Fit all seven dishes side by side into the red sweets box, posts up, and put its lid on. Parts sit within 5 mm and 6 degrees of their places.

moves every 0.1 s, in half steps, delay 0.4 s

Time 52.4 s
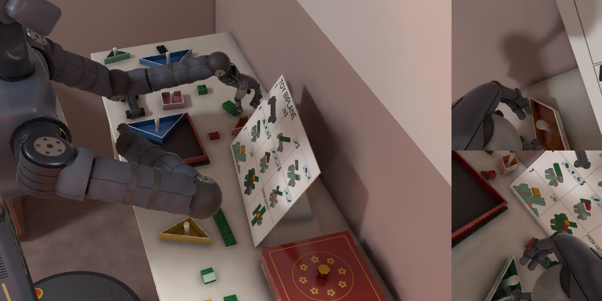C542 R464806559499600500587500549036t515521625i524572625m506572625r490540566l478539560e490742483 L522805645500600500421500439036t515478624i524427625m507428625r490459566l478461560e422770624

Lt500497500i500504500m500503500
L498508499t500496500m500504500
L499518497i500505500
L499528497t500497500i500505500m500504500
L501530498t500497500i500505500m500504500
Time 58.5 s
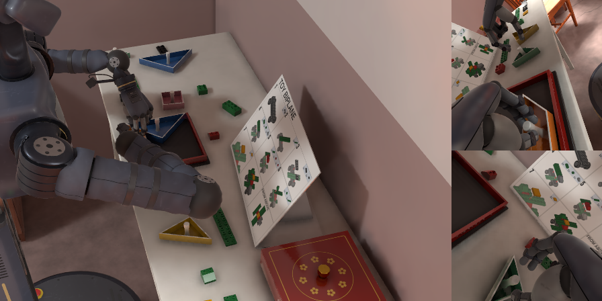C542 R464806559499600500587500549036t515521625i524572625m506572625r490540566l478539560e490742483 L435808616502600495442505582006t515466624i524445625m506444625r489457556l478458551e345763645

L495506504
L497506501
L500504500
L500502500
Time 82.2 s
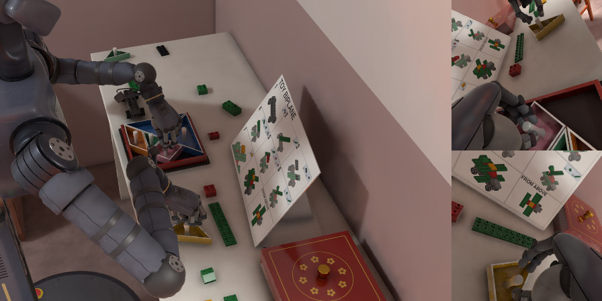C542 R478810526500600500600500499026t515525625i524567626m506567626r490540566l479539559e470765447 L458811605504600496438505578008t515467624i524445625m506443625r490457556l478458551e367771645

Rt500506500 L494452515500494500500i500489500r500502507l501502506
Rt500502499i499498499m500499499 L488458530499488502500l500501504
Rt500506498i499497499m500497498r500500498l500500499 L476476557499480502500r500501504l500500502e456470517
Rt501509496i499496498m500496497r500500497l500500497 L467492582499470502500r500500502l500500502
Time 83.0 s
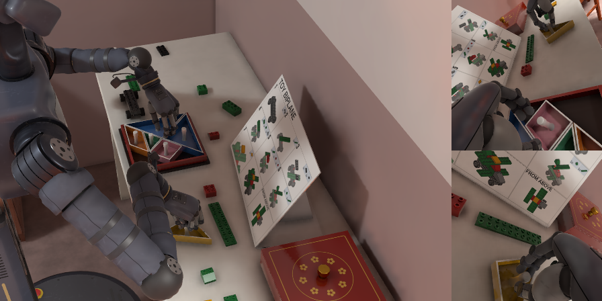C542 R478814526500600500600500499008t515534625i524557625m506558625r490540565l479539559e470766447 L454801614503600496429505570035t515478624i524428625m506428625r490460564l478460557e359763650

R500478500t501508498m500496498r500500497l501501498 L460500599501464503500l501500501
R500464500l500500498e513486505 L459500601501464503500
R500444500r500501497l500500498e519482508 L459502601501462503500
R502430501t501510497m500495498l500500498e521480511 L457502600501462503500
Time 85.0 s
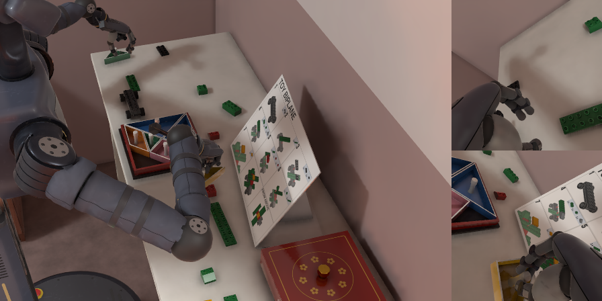C542 R488795561500600499550501587007t515535624i524556625m507557625r490542556l478542551e486748460 L411801721500600498417499445035t515478624i524428625m506428625r490460566l479461559e338750650

R447498551500438500500 L492504519502492501500
R441498545502438501500 L497500505
R436498538502438501500
R433498532500438500500
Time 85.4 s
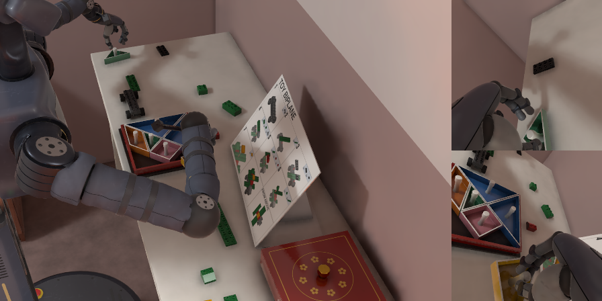C542 R481795578500600500500500600007t515535624i524556625m507557625r490542556l478542551e490743477 L403806740500600499433499426035t515478624i524428625m506428625r490460566l479461559e348747656

R431500526500438500500
R429500523502438501500
R428500520502438501500
R429504518501438498500
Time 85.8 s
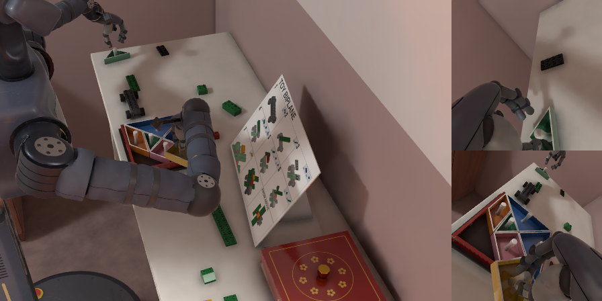C542 R468795588500600500455500589007t515535624i524556625m507557625r490542556l478542551e489744491 L402806742500600500434499425035t515478624i524428625m506428625r490460566l479461559e348747656

R436518513501446498500e475504564
R448530508500458500500
R470530502500474500500
R487522500500488500500
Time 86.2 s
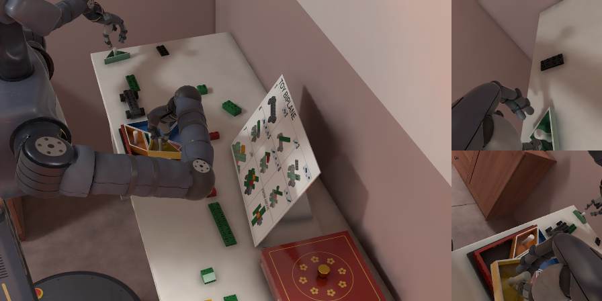C542 R453795593499600500420500560007t515535624i524556625m507557625r490542556l478542551e484746505 L402806742500600500434500425035t515478624i524428625m506428625r490460566l479461559e348747656

R498512499
R500504500t500513496i499496499m499492496r500501500
hold
hold
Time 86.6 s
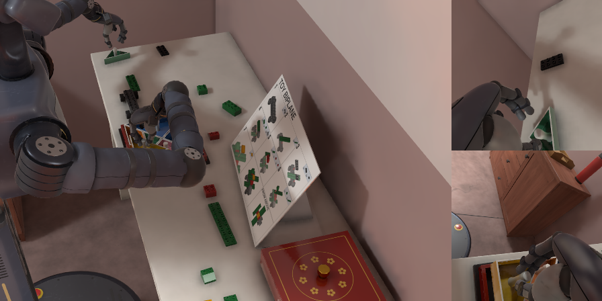C542 R443801595500600500407500536007t515535624i524556625m507557625r490542556l478542551e480748512 L402806742500600500434499425035t515478624i524428625m506428625r490460566l479461559e348747656

R500500500501500503500
R500506500500502504500
R503510499499502506500
R502512501500502504500
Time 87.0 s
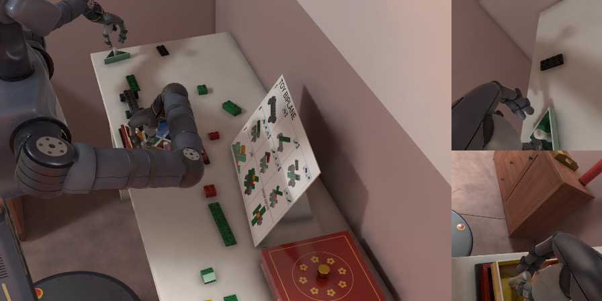C542 R443802595500600500406500535007t515535624i524556625m506557625r490543556l478542551e480748512 L402806742500600500434499425035t515478624i524428625m506428625r490460566l479461559e348747656

R500510500
R498510499
R500508500
R502506505
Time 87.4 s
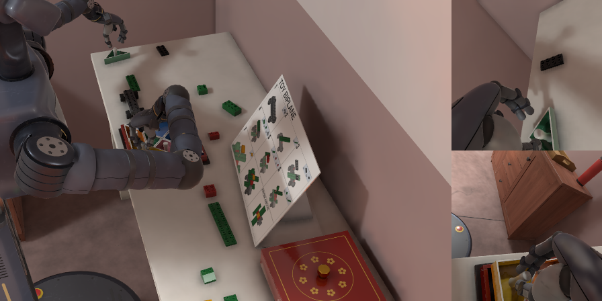C542 R443804595496600500407497536007t515535624i524556625m506557625r490543556l478542551e479750512 L402806742500600500434499425035t515478624i524428625m506428625r490460566l479461559e348747656

R505504507
R504506505
R502508501
R498510499
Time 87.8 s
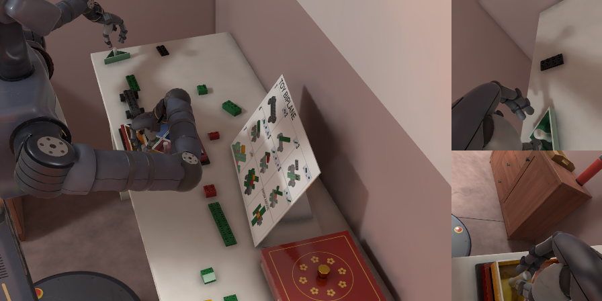C542 R443806595496600500407497536007t515535624i524556625m506557625r490543556l478542551e478751512 L402806742500600500434499425035t515478624i524428625m506428625r490460566l479461559e348747656

R498512499
R499512497502500501500
R499510497503500499500
R499508497504500497500
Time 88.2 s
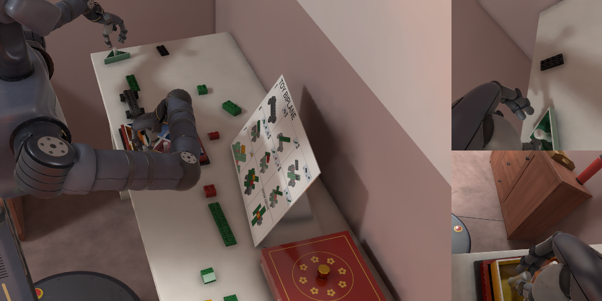C542 R444807596496600500407497536006t515535624i524556625m506557625r490543556l478542551e477752513 L402806742500600500434499425035t515478624i524428625m506428625r490460566l479461559e348747656

R497508496505500498500
R497508496
R499506497
R500504500
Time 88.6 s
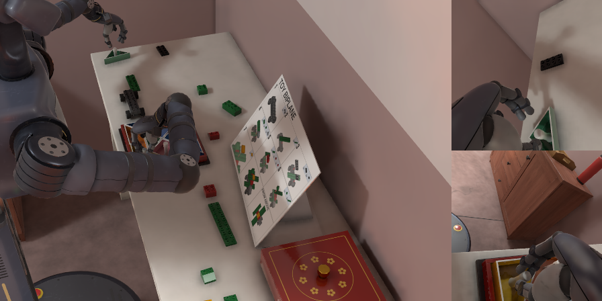C542 R443810596497600501407497536007t515535624i524556625m506557625r490543556l478542551e477754512 L402806742500600500434499425035t515478624i524428625m506428625r490460566l479461559e348747656

hold
hold
Rt500510497m499493497 L497510496t500498500i500503500m500502500
R500500500t500504499i500499500m500497499 L494520494t500496500i500504500m500504500
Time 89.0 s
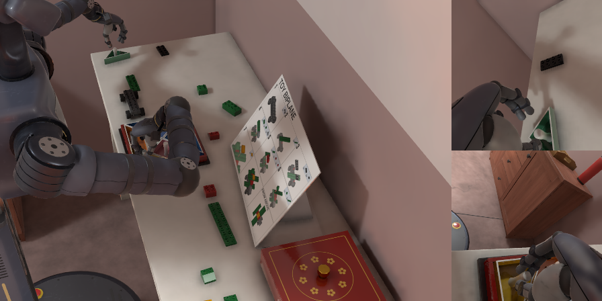C542 R443812595497600503407496536006t515535624i524556625m506557625r490543556l478542551e477755511 L402806742500600500434499425035t515478624i524428625m506428625r490460566l479461559e348747656

Rt500499500i500501500m500501500 L495526497503500499500i500504500
Rt500498500i500502500m500502500 L496528498i500504500m500504500
R503498499t500497500i500503500m500503500 L498526499500500500500t500497500i500504500m500504500
R501494498t500496500i500505500m500504500 L500518500i500504500m500504500
R500484500t500489500i500512500m500513500r500500503l500499501 L500510500i500504500m501504500
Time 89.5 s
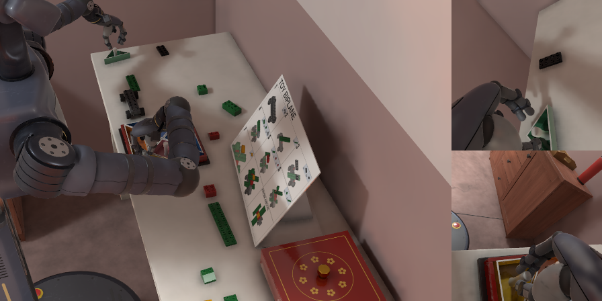C542 R443812595497600503407496536007t515535624i524556626m506557626r490543556l478542551e477755511 L401809741500600500434500425030t515476624i524431625m506431625r490460566l479461559e348749655

R500474500t500484500i500516500m500517500r500498506l501498505 Lt500497500i500504500m501504500
R502460496t500487500i500515500r500499504l500498504e515474497 Li500504500m500504500
R507448490498504499500t500493500r500498505l501498506 L501498498t500497500i500505500m500504500
R524444477498516499500r500499504 Lt500497500i500505500m500504500
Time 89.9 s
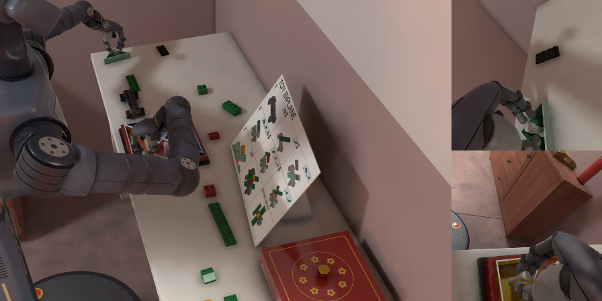C542 R443811595497600503407496536015t515531624i524561625m506562626r490543556l478542551e477754511 L401814741500600500434500425022t515473624i524436625m506436625r490460566l479461559e349751654

R542446461499526502500r500498503l501499504 Lt500497500m500504500
R559444446499536502500r500500502 Lt500497500
R568444437499542502500r500500502 Lt500497500
R573444433499544502500 L500496500t500498500i499501500
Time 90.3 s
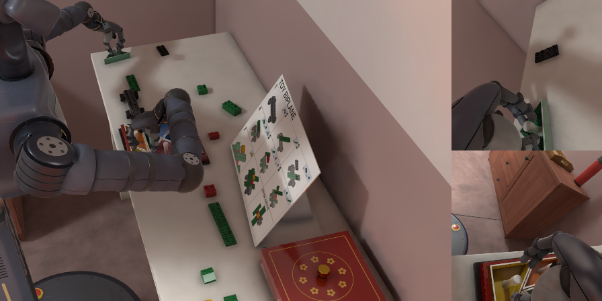C542 R444803595498600503407497537045t515517624i524577625m506577626r490542561l478540555e480750510 L401814741500600500434500425015t515471624i524440625m506440625r490460566l479461559e349751654

R571446432497544501500e525462400 L500490500t500494499i499503499m500503499r500500498l500500499
R570444433497544501500e518458405 L500472500t500494498i499504499m500504498r500500497l500500497
R570446433497544501500e508462409 L500452500t501492497i499504498
R571458432497544501500e499470409 L502428496m499504498r500500497
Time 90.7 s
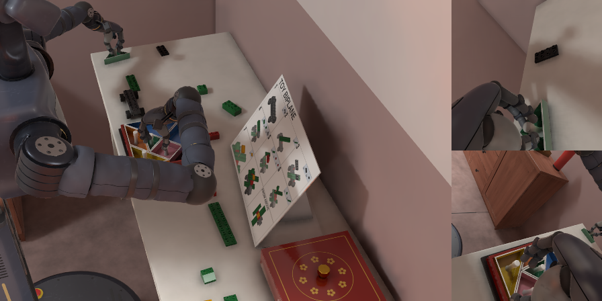C542 R458789582498600503422496563046t515516624i524578625m506578626r490540566l479539559e489743487 L401814741500600500434500425010t515468624i524443625m506443625r490460566l479461559e349751654

R573472433498544499500e492476409 L507418488t501491497i499504498m499505498r500500497l501499498
R573486433500544500500e485484414 L516438466t501490497i499505498l501499498
R571496432499544502500e480486419 L529468443500502500500t501489497i499506498m500506497r500500497l500499498
R571500432497544501500 L539490423500504500500l500500498
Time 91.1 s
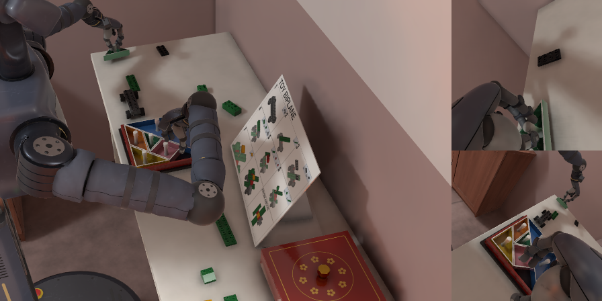C542 R471779570498600502444497583046t515516624i524578625m506578626r490540566l479539559e492736471 L401809741500600500434500425008t515467624i523444625m507443625r490460563l479460557e347749655

R572500434498544499500 L547498409r500499497l500500498
R572500434498544499500 L548502403498504499500t500488496l500500498
R571500432497544501500 L551500402498504499500
R571500432498544499500 L551500402
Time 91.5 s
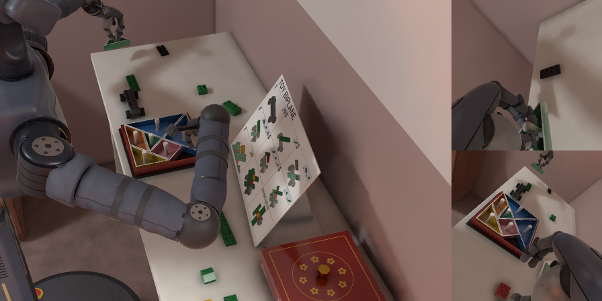C542 R489775553498600502478498598046t515516624i524578625m506578626r490540566l479539559e487732449 L406796732500600501434501425007t515466623i523445625m506444625r490460560l479459554e338746652

R573500433498544499500 L551500402499504502500r499499499l500499499e491508491
R572500434498544499500 L551500402e497504496
R572500434498544499500 L552500405498504499500
R573500433500544500500 L552500405498504499500t501489497r500499499
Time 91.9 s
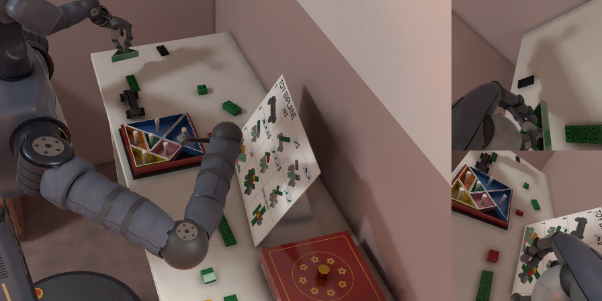C542 R502775540498600501507499600046t515516624i524578625m506578626r490540566l479539559e483730439 L415796714500600501432501427007t515466623i523445625m506444625r490459557l479459552e335750648

R573500433500544500500e484484475 L550500404500504500500
R571502432498546499500 L551500402500504500500
R570506433498546499500 L551500402498504499500
R572518434498544499500 L550500404498504499500
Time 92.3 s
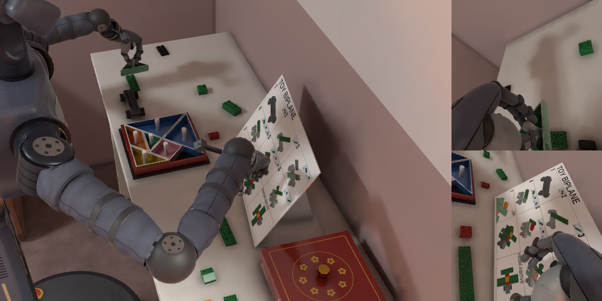C542 R520775524499600501543500590046t515516624i524578625m506578626r490540566l479539559e477728428 L427796691500600501430500428007t515466623i523445625m506444625r490458557l478458552e335753646

R573530433498544499500 L550500404498504499500e545510518
R571542432498544499500 L550500404500504500500e556520514
R571548432498544499500 L550500404499504502500e565540501
R572548434498544499500 L551500402497504501500
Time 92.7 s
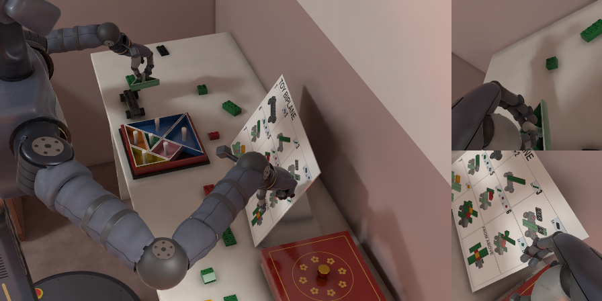C542 R536776509499600501571500570046t515516624i524578625m506578626r490540566l479539559e474726425 L438796669500600501428501430007t515466624i523445625m506444625r490458556l478458551e341755648

R571548436499544497500 L551500402498504499500
R562548445499538497500 L550500404500504500500
R550544454498530499500 L550500404500504500500
R530532473500518500500 L551500402498504499500
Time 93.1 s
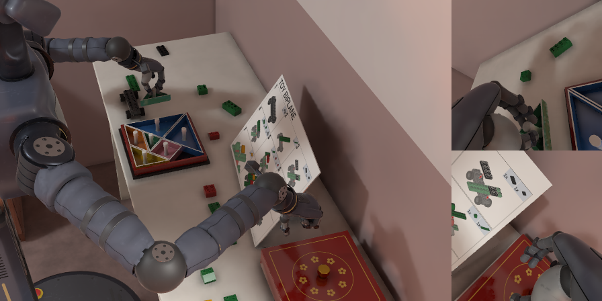C542 R549784496499600500588501547046t515516624i524578625m506578626r490540566l479539559e474728425 L448796651500600501427500432007t515466624i523445625m506444625r490458556l478458551e351760650

R513522489501510498500 L551502402498504499500
L550500404500504500500
R500502500 L547502405500504500500
L542516418500504500500e564524453
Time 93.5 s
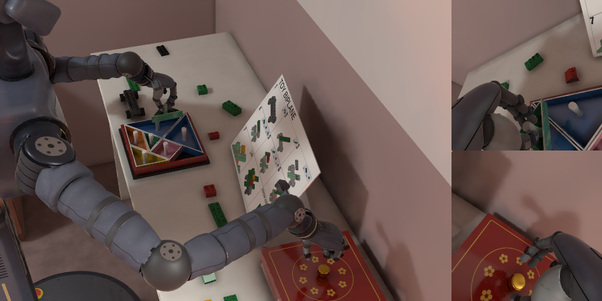C542 R564795483499600500598501518046t515516624i524578625m506578626r490540566l479539559e477733430 L460796627500600501425500434007t515466624i523445625m506444625r490458556l478458551e373776641

L534528434e542518461
L519530460e519512474
R498498499 L508526481
L502516496
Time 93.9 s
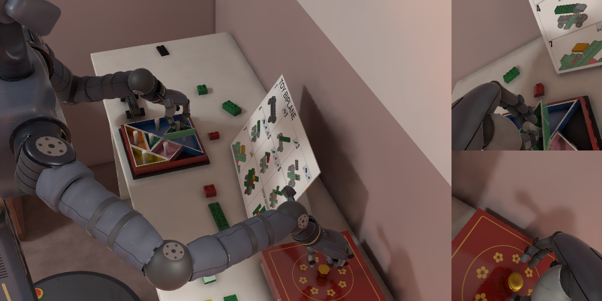C542 R565797482500600500599500516046t515516624i524578625m506578626r490540566l479539559e477734431 L470797607500600501423500436007t515466624i523445625m506444625r490458556l478458551e391783629

hold
L500500500
hold
L498500499498502499500
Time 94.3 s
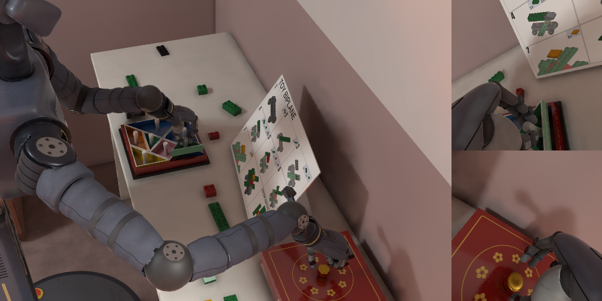C542 R565797482500600500599500516046t515516624i524578625m506578626r490540566l479539559e477734430 L474802599500600501423500437007t515466624i523445625m506444625r490458556l478458551e393785625

L496502503498504495500
L495506504496504491500
L495510504t500488496r500499500
L497510501
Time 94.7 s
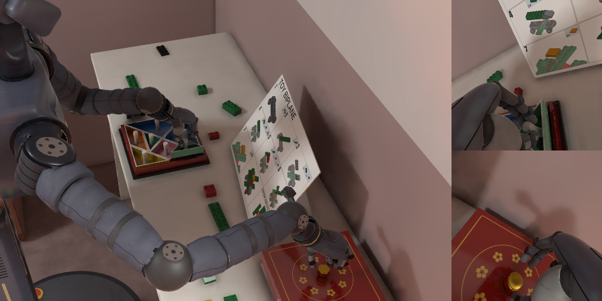C542 R565797482500600500599500516046t515516624i524578625m506578626r490540566l479539559e477734430 L474803599500600500422500437007t515466624i523445625m506444625r490458556l478458551e392785625

L500510500
L499508502
L497506505
L495502509
